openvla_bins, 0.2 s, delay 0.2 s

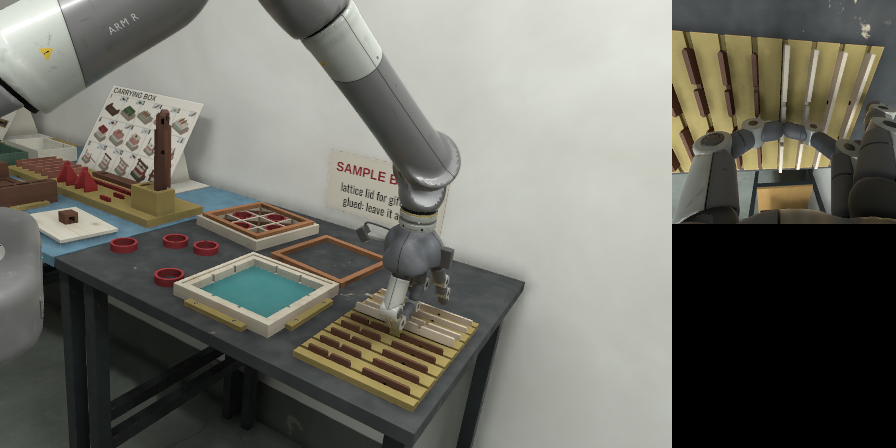R 117 164 890, -7 92 38, 53 -29 80, 0, tips 0 -13 158, 30 111 168, 0 9 160, -30 111 168. Camera 447, 11 -94 -31

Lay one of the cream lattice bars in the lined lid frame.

103 115 130 128 128 128 0 128 128 128 128 126 130 128 128 128 128 126 130
